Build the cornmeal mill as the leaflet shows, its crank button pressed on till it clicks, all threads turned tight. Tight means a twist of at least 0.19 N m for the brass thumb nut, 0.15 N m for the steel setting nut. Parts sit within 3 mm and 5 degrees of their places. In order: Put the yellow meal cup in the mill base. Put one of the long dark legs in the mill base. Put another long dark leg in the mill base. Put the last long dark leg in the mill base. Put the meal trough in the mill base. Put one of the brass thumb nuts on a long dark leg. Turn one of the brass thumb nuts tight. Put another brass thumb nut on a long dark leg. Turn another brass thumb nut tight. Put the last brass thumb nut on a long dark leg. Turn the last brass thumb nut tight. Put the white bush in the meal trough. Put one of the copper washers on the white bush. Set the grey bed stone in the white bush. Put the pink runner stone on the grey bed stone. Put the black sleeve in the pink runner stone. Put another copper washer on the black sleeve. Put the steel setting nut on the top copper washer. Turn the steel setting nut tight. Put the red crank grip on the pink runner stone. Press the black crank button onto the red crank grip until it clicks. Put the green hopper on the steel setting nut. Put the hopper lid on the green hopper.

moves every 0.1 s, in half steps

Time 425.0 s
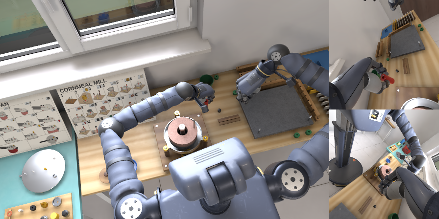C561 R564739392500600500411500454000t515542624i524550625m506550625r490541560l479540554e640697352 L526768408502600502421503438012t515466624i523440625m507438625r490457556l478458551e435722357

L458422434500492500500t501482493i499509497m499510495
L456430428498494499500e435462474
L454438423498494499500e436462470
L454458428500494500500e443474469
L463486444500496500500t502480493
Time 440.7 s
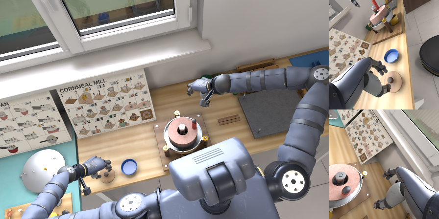C561 R519762411500600499429500571085t515497625i524597626m506597626r490540566l479539560e610686375 L405806343500600500426500432033t515477624i524429625m507429625r490460566l478461559e382708268

R520532567503536499500e480520514
R518534566502536501500
R516534566500538500500
R516536566500538500500
R517538564503538499500
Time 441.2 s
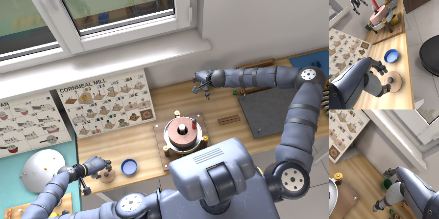C561 R525771430500600499458501591092t515493625i524601625m506600625r490540566l479539560e604692379 L405806343500600500426500432033t515477624i524429625m507429625r490460566l478461559e382708268

R518540562503538499500
R518540562502536501500e462524516
R516542561502536501500
R514544561500538500500
R515546559500538500500
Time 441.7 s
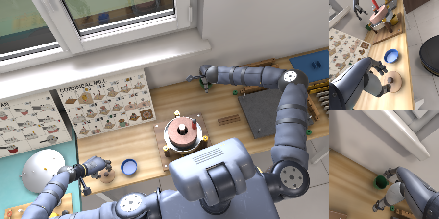C561 R529783447500600499493501600092t515493625i524601625m506600625r490540566l479539560e594701384 L405806343500600500426500432033t515477624i524429625m507429625r490460566l478461559e382708267

R517548559503538499500
R515548557503538499500
R514548554500536500500
R510540542500528500500
R507530528503520499500
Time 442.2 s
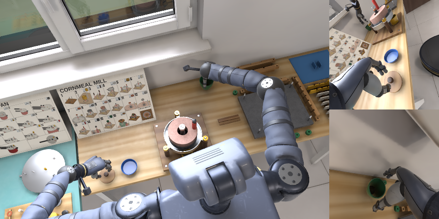C561 R533796462500600499526501597092t515493625i524601625m506600625r490540566l479539560e579714386 L405806343500600500426500432033t515477624i524429625m507429625r490460566l478461559e382708267

R505516515503512499500
hold
hold
hold
R500510500
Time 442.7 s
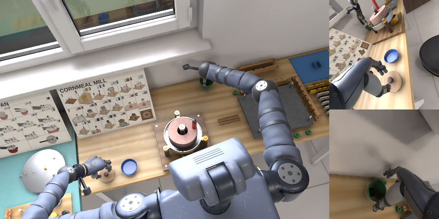C561 R534798463500600500531500595092t515493625i524601625m506600625r490540566l479539560e576716385 L405806343500600500426500432033t515477624i524429625m507429625r490460566l478461559e382708267

R498522499e490510498
R498536499e482518498
R500542500
R500536500 L500500500
R500522500
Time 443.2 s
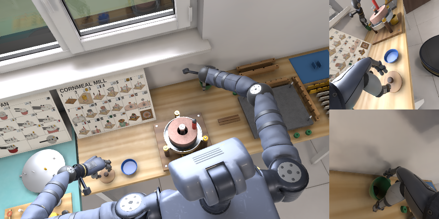C561 R533807463500600500531500595092t515493625i524601625m506600625r490540566l479539560e572721385 L405806343500600500426500432033t515477624i524429625m507429625r490460566l478461559e382708268

hold
hold
hold
Rt500507500i500491500m500492500
Rt500510500i500487500m500488500
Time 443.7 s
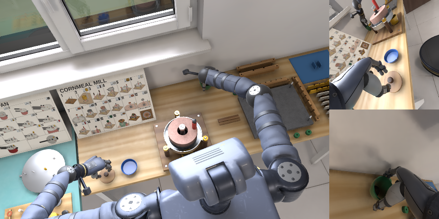C561 R534808463500600500531500595082t515498625i524594625m506595625r490540566l479539560e572722384 L405806343500600500426500432033t515477624i524429625m507429625r490460566l478461559e382708268

Rt500510499i500488500m500488500
Rt500508499i500495500m500495500
R500500500t499500500i500499500m501500500
Rt500505501i499497500m500498499r500500499l500501499
Rt501509501i499495500m500495499r500500497l501500497
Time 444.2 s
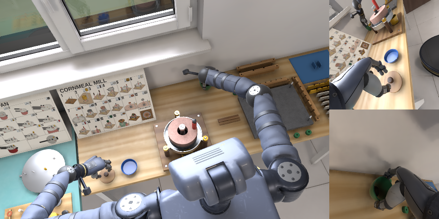C561 R534808463500600500531500595071t515502625i524588625m506589625r490540566l478539559e572722384 L405806343500600500426500432033t515477624i524429625m507429625r490460566l478461559e382708268

Rt501511501l501501497
Rt501512500i500493500m500494500r500500497
Rr500500497l501500498
Rl500500498
Rr500500497l500500498
hold
R500492500r500501497l500501498
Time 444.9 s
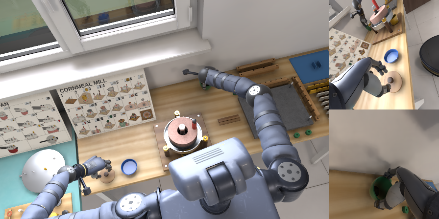C561 R533808463500600500531500595070t515503624i524588625m506588625r490540560l479540554e572722384 L405806343500600500426500432033t515477624i524429625m507429625r490460566l478461559e382708268

R500480500500498500500
R491466490500492500500
R475454476500484500500r500501498l500501498
R459444461500476500500
R451436448500470500500e530442505
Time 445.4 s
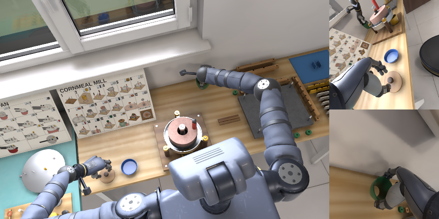C561 R527796457500600501517499599070t515503624i524588625m506588625r490542556l478541551e578714386 L405806343500600500426500432033t515477624i524429625m507429625r490460566l478461559e382708268

R446434438497466501500r499501499e529438502
R448436434497464501500e526444499
R448438432500466500500
R450440428500466500500
R451440424497464501500
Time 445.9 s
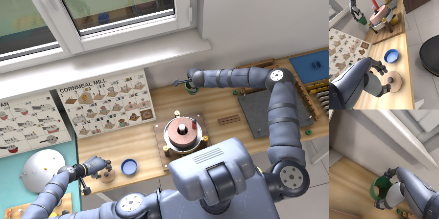C561 R513779439500600501484499599070t515503624i524588625m506588625r490542556l478542551e585700385 L405806343500600500426500432033t515477624i524429625m507429625r490460566l478461559e382708268

R452444423498464499500
R454446421498466499500e507458494
R456448418498466499500e505458493
R459450415500464500500e507462492
R462454412499464502500e505466491
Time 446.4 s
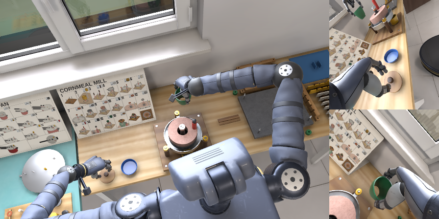C561 R500765416500600501452499588070t515503624i524588625m506588625r490542556l478542551e587689383 L405806343500600500426500432033t515477624i524429625m507429625r490460566l478461559e382708268

R467456409497466501500
R473462405498466499500
R483472402498466499500
R496484401498466499500e514480492
R511498412500468500500e520488492
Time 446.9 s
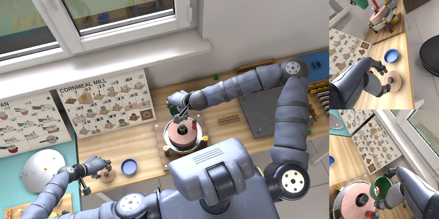C561 R496757390500600501427500568070t515503624i524588625m506588625r490542556l478542551e589682381 L405806343500600500426500432033t515477624i524429625m507429625r490460566l478461559e382708268

R522508435499476502500e524502494
R520512463497486501500
R511508487
hold
hold
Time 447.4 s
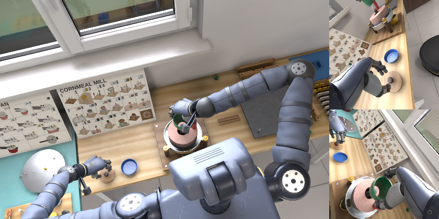C561 R499759383500600500421500561070t515503624i524588625m506588625r490542556l478542551e594683380 L405806343500600500426500432033t515477624i524429625m507429625r490460566l478461559e382708268

hold
R500504500
R500508500503498499500
R498514499
R498520499503500499500
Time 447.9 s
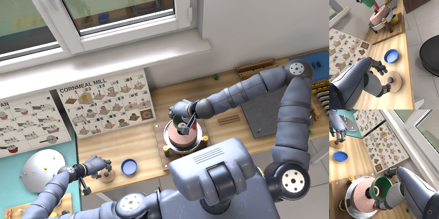C561 R499761383500600501421500561070t515503624i524588625m506588625r490542556l478542551e593684381 L405806343500600500426500432033t515477624i524429625m507429625r490460566l478461559e382708268

R500530500
R500538500
R500542500
R500542500e491526507
R500532500
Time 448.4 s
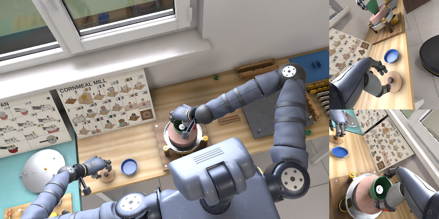C561 R499772383501600502421500561070t515503624i524588625m506588625r490542556l478542551e591691383 L405806343500600500426500432033t515477624i524429625m507429625r490460566l478461559e382708268

R501520498
R503512499
R502506501
hold
R500502500
hold
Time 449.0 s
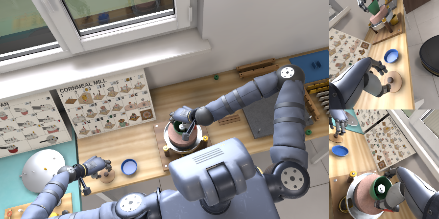C561 R499774383501600502421499561070t516503624i524587625m506588625r490542556l478542551e590693384 L405806343500600500426500432033t515477624i524429625m507429625r490460566l478461559e382708268

hold
Rt500509500i499495500m500496499
R500500500t500503500i500498500m500499500
R500490500t500499500i500501500m500501500
R502474501t500498500i500502500m500502500
R508456501t500497500i500504500m500503500
R519442501t500496500i500504500m500504500
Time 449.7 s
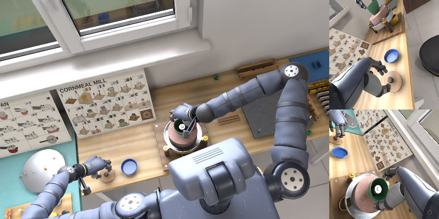C561 R500768383501600502421499561077t515499624i524591625m506591625r490542556l478542551e592690383 L405806343500600500426500432033t515477624i524429625m507429625r490460566l478461559e382708268

R543440505t500492500i500510500m500510500r500500503l500499504e552452474
R569448508t500506500i499494500m500495500r500498510l501498509e578456463
R586464510t500511500i499494500m500495500l501498508e593474455
R594480511t500511500i500495500m500495500e600492449
R596494512498500499500i500497500m500496500e602504444
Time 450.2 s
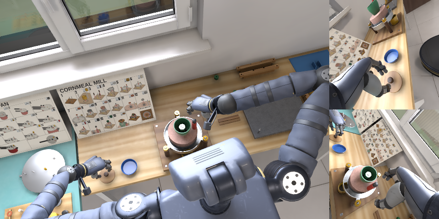C561 R521757386500600502421499561068t515506624i524589625m506590625r490540566l479539560e613682372 L405806343500600500426500432033t515477624i524429625m507429625r490460566l478461559e382708268

R596502512m500498500e597514438
R593510513498500499500t500506500i500495500m500496500r500500499l500500498e594534435
R593516513t500501500i500499500m500499500r501500500l501500500e589552431
R594522511498500499500t500505500i500497500m500496500r500500499l500500499e583562426
R594526511t500498500i500501500m500499500r500500501l500500501e571556422
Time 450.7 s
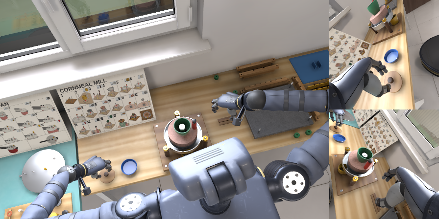C561 R546761389500600501421500561059t515510625i524584625m506585625r490540565l479539559e639693353 L405806343500600500426500432033t515477624i524429625m507429625r490460566l478461559e382708268

R591532512e559550421
R585536512m500501500e549546424
R567532508
R547524506m500501500
R524514505
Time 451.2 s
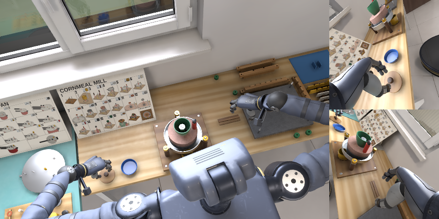C561 R565769391500600501421500561063t515508625i524586625m506586625r490540566l478539560e650703336 L405806343500600500426500432033t515477624i524429625m507429625r490460566l478461559e382708268

hold
R500500500
hold
L500502500
L501510503
L501520503
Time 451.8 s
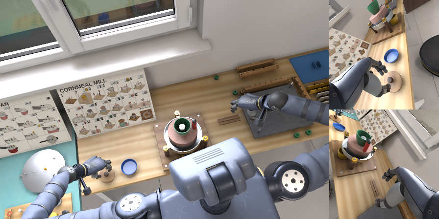C561 R565769391500600501421500561063t515508625i524586625m506586625r490540566l478539560e650703335 L405807343500600500426500432033t515477624i524429625m507429625r490460566l478461559e382708268

L501532503
L501538503
L499530502
L500518500
R500500500499500502500 L500508500
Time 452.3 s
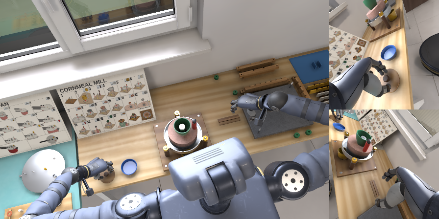C561 R565769391500600501421500561063t515508625i524586625m506586625r490540566l478539560e650703335 L405815343500600500426500432033t515477624i524429625m507429625r490460566l478461559e382712272

hold
hold
Lt500497501i500504500m500504500
Lt500490501i500511500m500512500
Lt500489500
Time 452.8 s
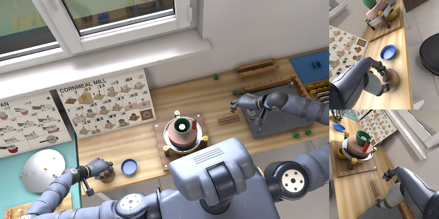C561 R565769391500600500421500561063t515508625i524586625m506586625r490540566l478539560e650703335 L405815343500600500426500432025t515474625i524434626m507434625r490460566l478461559e382712273

Lt501494498i499504499m500503499r500500499
Lt501486496i499507498m499505498r500500497l501500498
Lt502478492i498511496m499509495
Li498512496m499510496r500500497l501500497
Lt503480493i498512496m500510496r500500497
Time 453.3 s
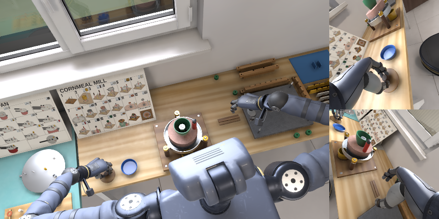C561 R565769391500600500421500561063t515508625i524586625m506586625r490540566l478539560e650703335 L405815343500600500426500432013t515467624i524438625m506439624r490460563l479461557e382712273

Lr500500497l501500498
Lr500500497l500500498
Lr500500497l500500498
L500498500
L502486501t502479493r500499498l500499498
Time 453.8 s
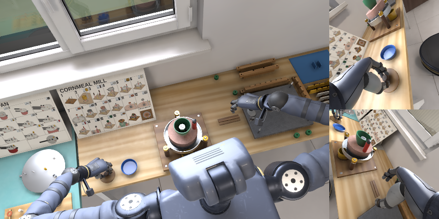C561 R565769391500600500421500561063t515508625i524586625m506586625r490540566l478539560e650703335 L405815343500600500426500432013t515467624i524439625m506439625r490460559l479461554e382712273

L504468501
L509448503
L519432507r500499499l500499499
L532416512
L542406518
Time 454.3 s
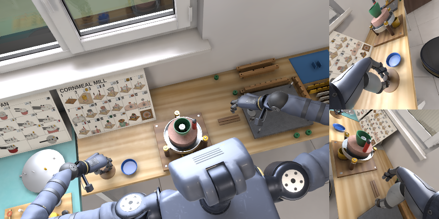C561 R565769391500600500421500561063t515508625i524586625m506586625r490540566l478539560e650703335 L409799345500600500426500432012t515466624i524439625m506440625r490459557l478459552e382707266

L553406524t502481493r499499499l500499499
L562412527
L570420530
L576426532501500498500
L582434537
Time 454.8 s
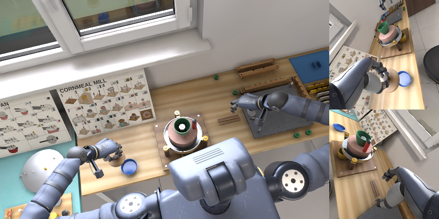C561 R565769391500600500421500561063t515508625i524586625m506586625r490540566l478539560e650703335 L427776352500600501426500433012t515466624i524439625m506440625r490458556l478458551e382705266

L586442538
Re498500499 L592452538e492516574
L594458541501500498500e497510590
L597464542
L600472541
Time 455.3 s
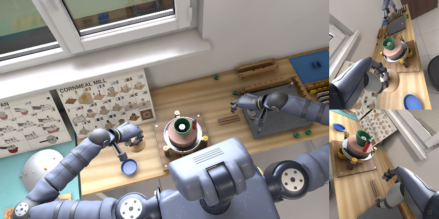C561 R565769391500600500421500561063t515508625i524586625m506586625r490540566l478539560e650704335 L452763363500600501426501433012t515466624i524439625m506440625r490458556l478458551e381710288

L600478541
L602486542501500498500
L601492544
L601496544
L601504544e562510610
